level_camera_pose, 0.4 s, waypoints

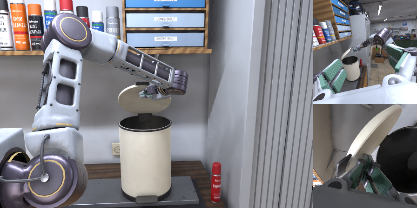R -46 189 1058, -52 32 79, 16 95 -27, 0. L -579 -22 726, 97 8 23, 24 -23 -94, 112. Camera 709, 0 22 98, 100 1 0
R488547514448532579516595473000 L355495432597508523524477406112

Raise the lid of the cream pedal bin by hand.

R486541537459521589508598481000
